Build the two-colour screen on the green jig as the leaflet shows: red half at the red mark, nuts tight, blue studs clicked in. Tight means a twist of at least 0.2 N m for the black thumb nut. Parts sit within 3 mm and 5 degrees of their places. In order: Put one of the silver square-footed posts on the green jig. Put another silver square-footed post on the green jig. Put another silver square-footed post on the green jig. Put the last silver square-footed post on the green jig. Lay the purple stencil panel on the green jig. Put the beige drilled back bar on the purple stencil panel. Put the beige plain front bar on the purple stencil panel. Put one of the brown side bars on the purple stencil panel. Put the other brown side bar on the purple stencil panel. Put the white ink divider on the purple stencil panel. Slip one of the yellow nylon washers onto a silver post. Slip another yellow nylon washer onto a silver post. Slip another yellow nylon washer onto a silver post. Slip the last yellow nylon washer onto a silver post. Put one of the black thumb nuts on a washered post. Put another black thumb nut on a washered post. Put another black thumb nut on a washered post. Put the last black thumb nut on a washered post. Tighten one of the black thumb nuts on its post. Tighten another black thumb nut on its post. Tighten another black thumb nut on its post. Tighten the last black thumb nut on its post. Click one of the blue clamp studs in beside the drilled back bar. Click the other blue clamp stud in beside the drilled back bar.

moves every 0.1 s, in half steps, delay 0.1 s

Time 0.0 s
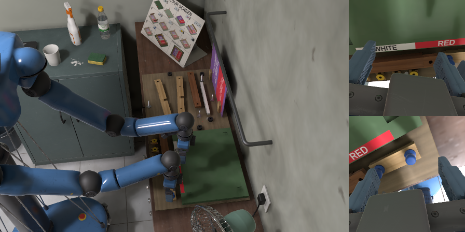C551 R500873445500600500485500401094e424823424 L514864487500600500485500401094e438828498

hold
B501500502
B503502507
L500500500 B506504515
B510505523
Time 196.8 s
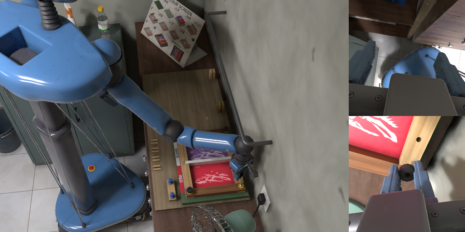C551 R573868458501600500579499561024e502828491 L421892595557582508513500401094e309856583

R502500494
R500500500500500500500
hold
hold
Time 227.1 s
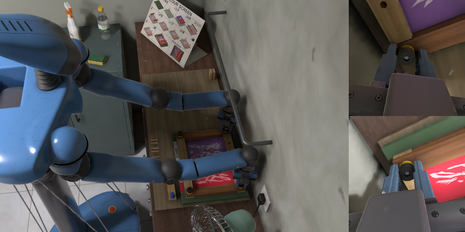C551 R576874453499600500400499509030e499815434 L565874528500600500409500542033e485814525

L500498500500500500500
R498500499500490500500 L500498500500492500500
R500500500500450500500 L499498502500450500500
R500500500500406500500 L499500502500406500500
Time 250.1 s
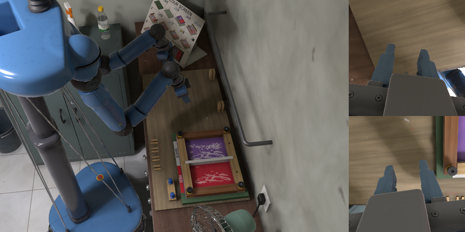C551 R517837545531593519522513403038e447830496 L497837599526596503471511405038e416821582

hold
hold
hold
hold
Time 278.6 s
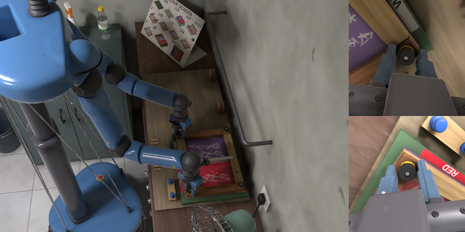C551 R520874445500600500415500553033e447831473 L510874521500600500415500552033e436801549

R500500500500392500500 L500500500501392498500
R500500500500394500500 L500500500501392498500
R500500500500392500500 L498498499500392500500
R500498500500392500500 L500498500500392500500
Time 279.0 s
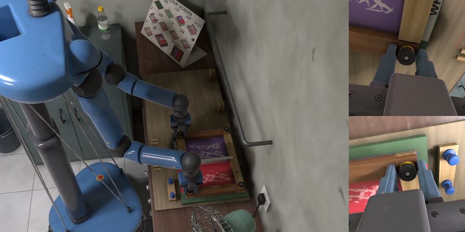C551 R520874445500600500403500474033e447831473 L510874521501600500404501474033e436801549

R500498500499392502500 L500500500500394500500
R500500500499392502500 L500500500500394500500
R499500502500392500500 L500498500501392498500
R497500500500392500500 L500498500501392498500
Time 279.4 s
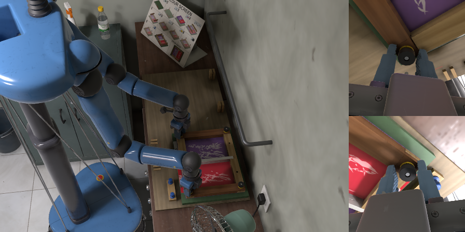C551 R520874445500600500454500411033e447831473 L510874521500600500453500412033e436801549

R498500499500394500500 L497500500500392500500
R500498500500394500500 L499500502500392500500
R500498500500392500500 L500500500500392500500
R500500500500392500500 L500500500500394500500
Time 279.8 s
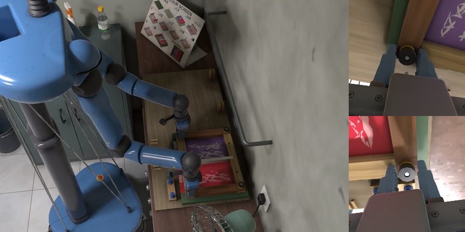C551 R520874445500600500533500406033e447831473 L509874521500600500533501406033e436801549

R500500500500392500500 L500500500501392498500
R500500500500400500467 L500498500501400498467
R500498500500438500500 L498498499500438500500
hold
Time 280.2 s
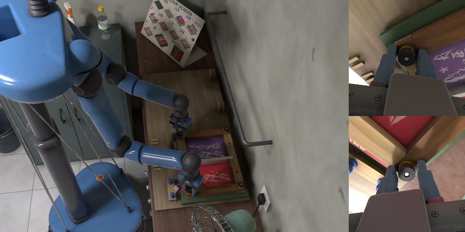C551 R520874445500600500591500458033e447831473 L510874521500600500591500458033e436801549

L500500500
hold
R500500500 L499500502500500500500
R500500500498508499500 L499500502500508500500
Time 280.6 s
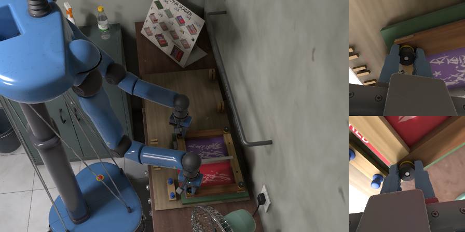C551 R520874445499600500594501466025e447831473 L510874521500600500594500467024e437801549

R500500500498546499500 L499500502500546500500
R500500500500588500500 L499500502500588500500
R500500500500608500500 L499500502500608500500
R500500500498610499500 L499500502499612502500
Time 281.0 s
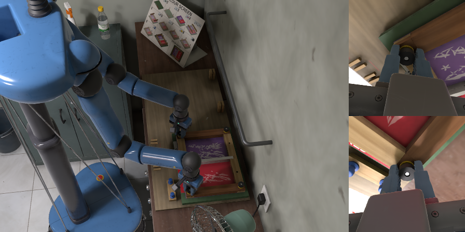C551 R520874445499600500577501437024e447831473 L510874521500600500578500437024e436801549

R500500500500610500500 L499500502499612502500
R500500500500610500500 L499500502500612500500
R500500500498612499500 L499500502500612500500
R500500500500612500500 L499500502500610500500
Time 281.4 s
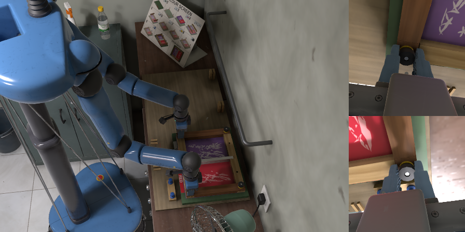C551 R520874445500600500504500400024e447831473 L510874521500600500504500400024e436801549

R500500500500610500500 L499500502500610500500
R500500500500610500500 L499500502502612501500
R500500500500612500500 L499500502502612501500
R500500500500612500500 L499500502499612502500
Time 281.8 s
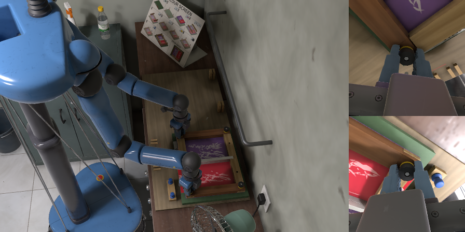C551 R520874445500600500428500430024e447831473 L510874521501600500428501430024e436801549

R500500500500610500500 L499500502499610502500
R500500500500610500500 L499500502500610500500
R500500500500612500500 L499500502500612500500
R500500500500612500500 L499500502502612501500
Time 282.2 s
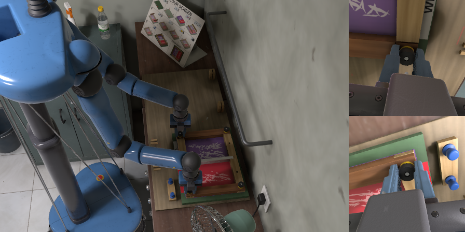C551 R520874445500600500400500507024e447831473 L510874521501600500400501507024e436802549

R502500501500614500500 L500500500500614500500
R500500500500612500500 L498500499500612500500
R500500500500610500500 L497500500500612500500
R500500500500604500500 L497500500499606502500
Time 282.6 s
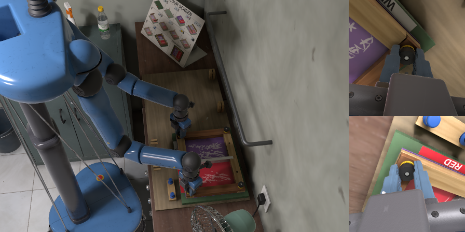C551 R520874445500600500439500579023e447831473 L510874521501600500438501579024e436801549

R500500500500566500500 L497500500499568502500
R500500500500526500500
hold
hold
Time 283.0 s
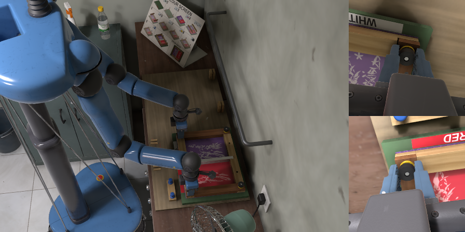C551 R520874445500600500484500599025e447831473 L509874521500600499484501599025e436801549

R500500500500536500500 L499500502500536500500
R500500500500566500500 L499500502500566500500
R500500500500548500500 L499500502500548500500
hold
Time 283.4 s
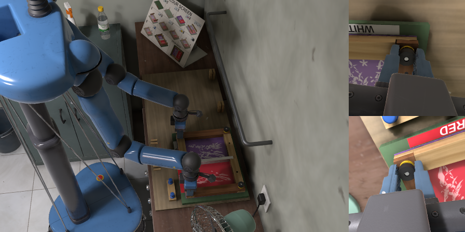C551 R520874445500600500509500600025e447831473 L509874521500600499508501600025e436801549

L500500500500502500500
hold
R500500500499500502514 L500500500500500500514
hold
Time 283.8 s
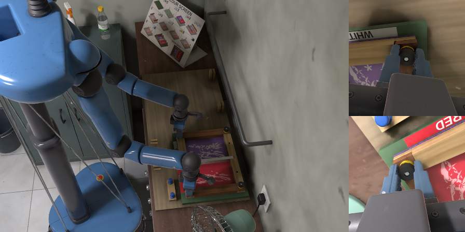C551 R520874445500600500516500599024e447831473 L509874521500600499516501599024e436801549

hold
hold
hold
hold
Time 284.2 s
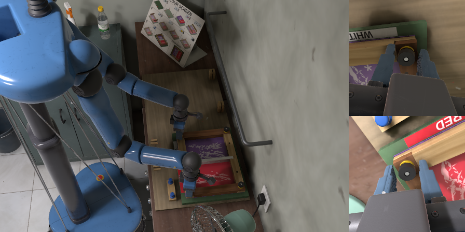C551 R520874445499600500516500599038e447831473 L509874521500600499516501599038e436801549

R497496500 L500494500
R497478500 L498472503
R491464499500496497500 L491450513500496500500
R463470496500484497500 L470456542500484500500
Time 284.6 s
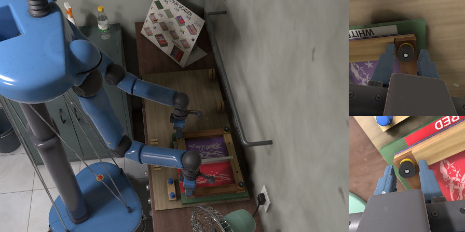C551 R520871445500600500515500599038e447831473 L509870521500600499515501599038e435802549

R433486494498470499500 L448474573500472500500
R420494492498464499500 L438488591502464501500
R424500493500466500500 L440492597502460501500
R452516495500478503500 L446492599502454501500
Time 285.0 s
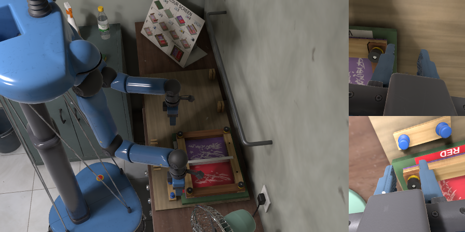C551 R506868443502600499493501600038e438833476 L499865537501600499494501600038e424815558

R481528499500490503500 L453490594502450501500
R497522498500498503500 L466490579502452501500
R501508498 L481490560500460503500
L491494533500478503500
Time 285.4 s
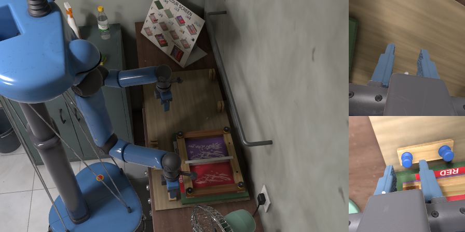C551 R501872443500600500486500599038e432833478 L490862556501600500460501591038e413823567

L495498511
L496500502500498500500
hold
L500500500
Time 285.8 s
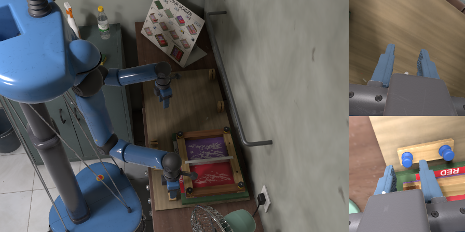C551 R501872443500600500486500599038e432833478 L489862559500600499454501589038e412823569

R500502500
R499518502
R499536502
R497542500
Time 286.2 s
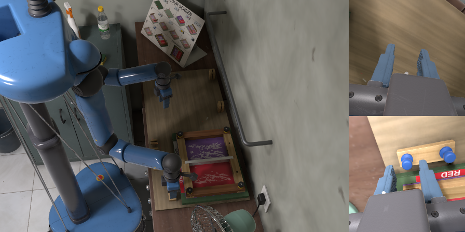C551 R501875443500600500486500599038e432833478 L489862559500600499454500589038e412823569

R497538500
R500524500
hold
hold
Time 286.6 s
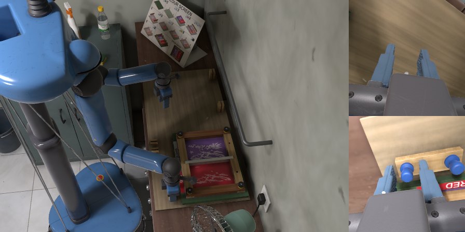C551 R501882443500600500486500599038e431833479 L489862559500600499454500589038e412823569

R500498500500500500462
hold
hold
hold
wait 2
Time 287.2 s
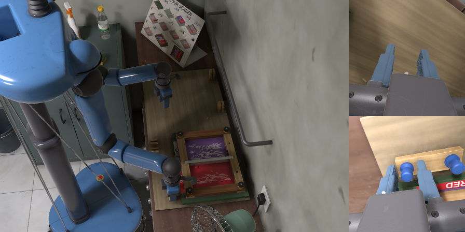C551 R501882443500600500486500599025e431833479 L489862559500600499454500589038e412823569

hold
hold
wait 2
R500472500498500496500
R503444500496498492500
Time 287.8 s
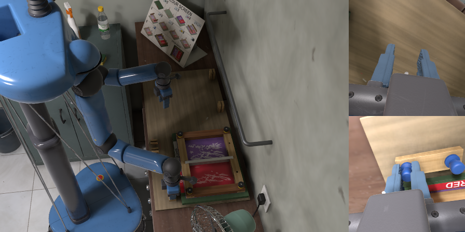C551 R501881443500600500486500599016e431833479 L489862559500600499454500589038e412823569

R512424504497492490500
R527420510496484492500
R558450519496466495500
R585486529499448502500
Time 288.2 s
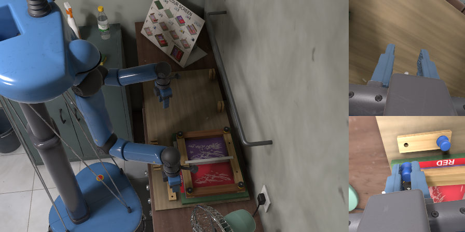C551 R506865444507600496477505597016e432833478 L489862559500600499454501589038e412823569

R598504535499440504500
R601506538499438502500
R599506536499438502500
R597504537500438503500
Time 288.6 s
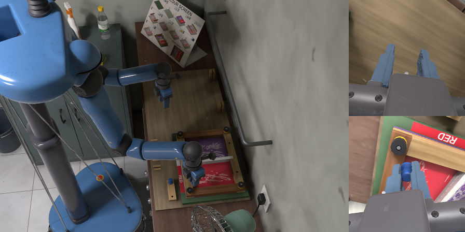C551 R527866452505600498436505577016e448831474 L489862559500600500454500589038e412823569

R595504536500440503500
R595506536499440502500
R598506535499438502500
R598506535499438502500
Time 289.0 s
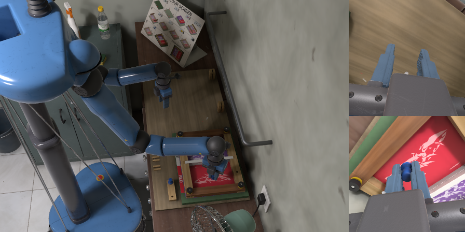C551 R548867460503600500408502540016e467823474 L489862559500600499454500589038e412823569

R598506535499440502500
R593506532500442503500
R573506525502454501500
R550508516500468500500
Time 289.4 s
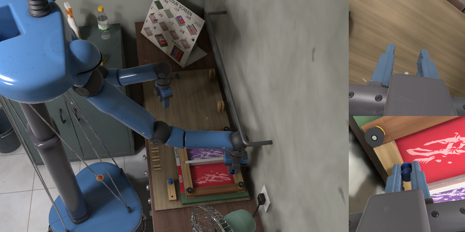C551 R569869467499600500400499497016e488809475 L489862559500600499454500589038e412823569

R524506507498484499500
R506500502
R498500499501500498500
hold
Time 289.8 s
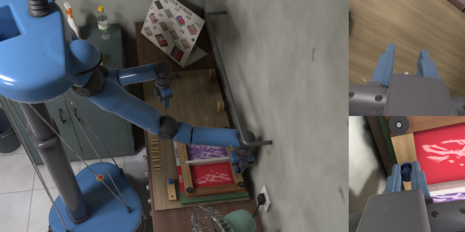C551 R574870469500600500401500486016e495802476 L489862559500600499454500589038e412823569

R500500500
R499504509
R497508515
R497510510
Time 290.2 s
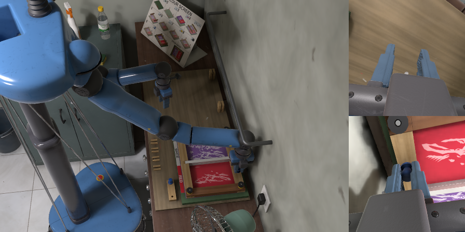C551 R574871470500600500401500486016e495802476 L489862559500600499454500589038e412823569

R499510504
R499516502
R498522499
R498522499
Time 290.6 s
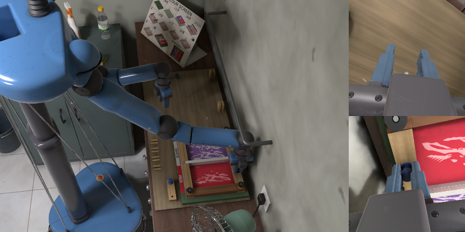C551 R573874471500600500401500486016e495802476 L489862559500600499454501589038e412823569

R500524500
hold
R498524499
hold
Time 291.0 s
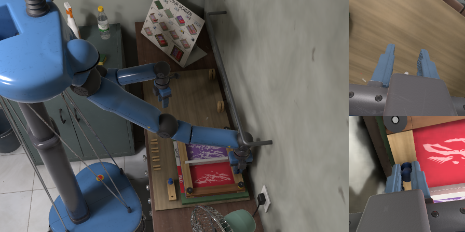C551 R574874471501600500401501487016e496800476 L488861559500600499454501589038e412823569

hold
hold
hold
R500508500
R500496500
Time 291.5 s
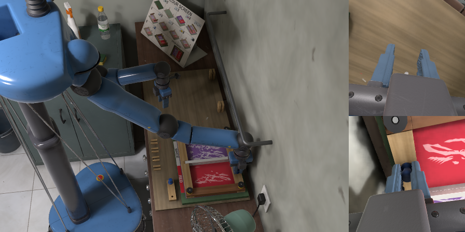C551 R574875471501600500401501486016e496801476 L488861559500600499454501589038e412823569

R500494500
hold
R500492500
hold
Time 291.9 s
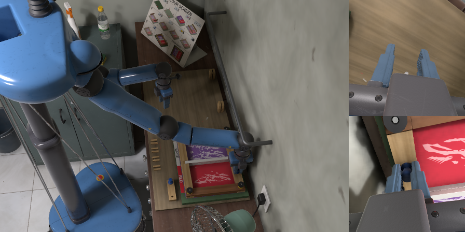C551 R574875471500600500401500487016e495802476 L489862559500600499454500589038e413824569

hold
R500496500
hold
R500498500
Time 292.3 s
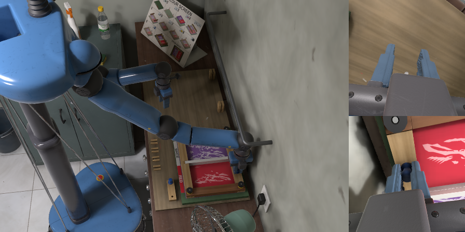C551 R573874471500600500401500487016e495802476 L489862559500600499454500589038e413823569

R500502500500498500518
hold
R500500500500500500500
hold
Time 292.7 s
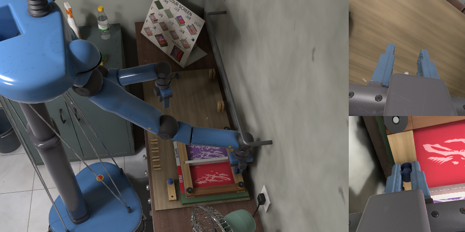C551 R574875471500600500401500486016e495802476 L489862559500600499454501589038e412823569

hold
hold
R497496500
R493472500
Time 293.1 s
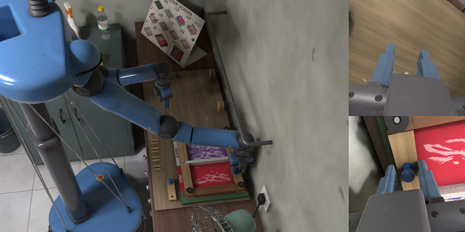C551 R574875471500600500401500486034e495801476 L489862559500600499454500589038e412823569

R487450498
R457456491
R424472485500500500504
R402488482
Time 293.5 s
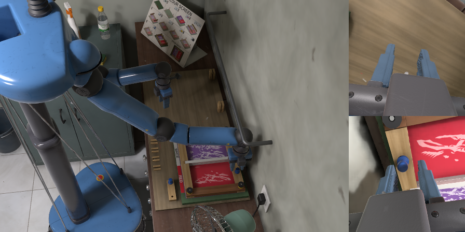C551 R570867470500600500401500486034e490808476 L489862559500600499454500589038e413823569

R393498481
R391504481
R390504483
R388506484
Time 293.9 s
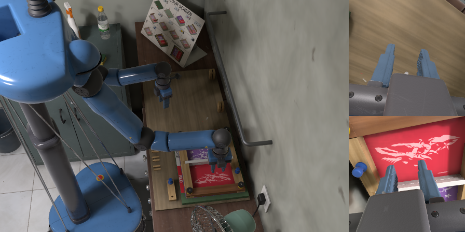C551 R548865466501600500401501486034e469823476 L489862559500600499454500589038e413823569

R388506484498500499500
R388506484
R389508487500500497500
R390510485500500500500
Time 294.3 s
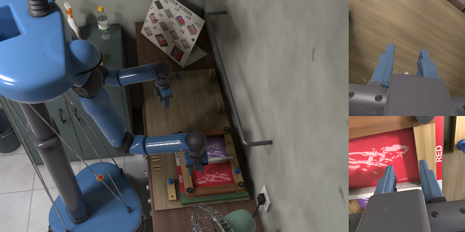C551 R523866463502600500401502486038e447831477 L489862559500600499454500589038e413823569

R392510487
R418518491501500506500
R450530494
R478526497499500504500
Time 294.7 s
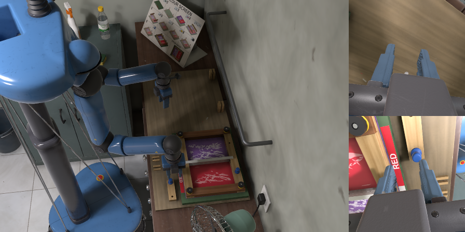C551 R502869461502600500401502486038e427834481 L489862559500600499454501589038e413823569

R493512500
hold
R500500500
hold
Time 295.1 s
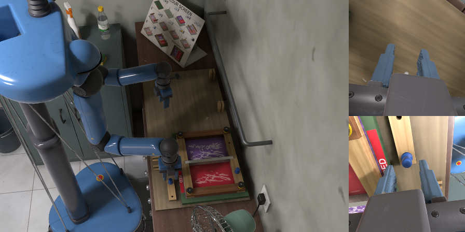C551 R499872460500600500401500486038e424834482 L489862559500600499454500589038e412823569

R498514499
R500532500
R500542500
R500540500
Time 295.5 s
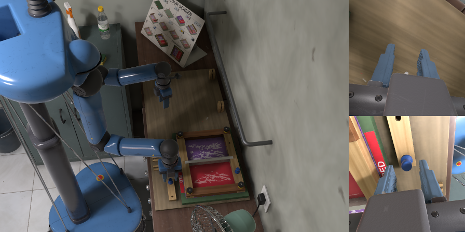C551 R499876460500600500401500486038e424834482 L489862559500600499454501589038e412823569

R500528500
R500510500500502500500
hold
R500498500500500500462
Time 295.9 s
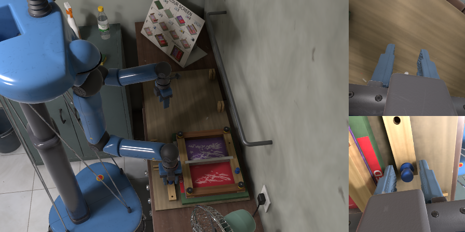C551 R499882460500600500401500486038e423834482 L489862559500600499454500589038e412823569

hold
hold
hold
hold
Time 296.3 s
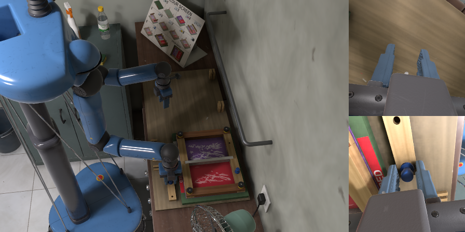C551 R499882460500600500401500486021e423834482 L489862559500600499454500589038e412823569

hold
hold
hold
R500472500500500497500
R505444503
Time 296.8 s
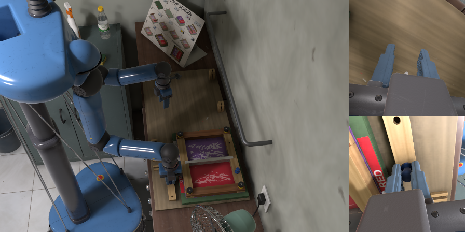C551 R499881460500600500401500486016e423834482 L489862559500600499454500589038e412823569

R524438517500500497500
R547446534
R570468547
R584490558
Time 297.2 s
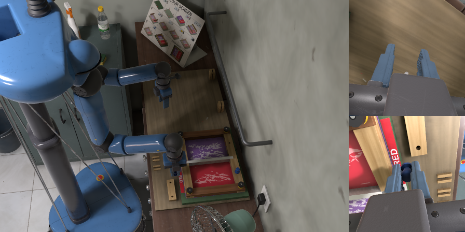C551 R506869465502600499401502486016e428834481 L489862559500600499454501589038e412823569

R588500563
R588500563
R586500562
R586500562503500500500
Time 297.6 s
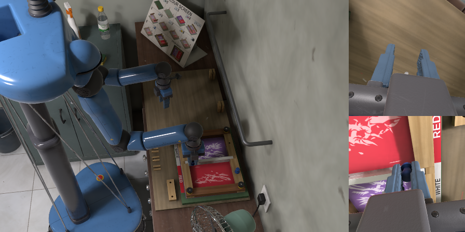C551 R526869479501600499401501486016e445832481 L489862559500600500454500589038e412823569

R588500563
R589500561500500500500
R589500561
R589500561
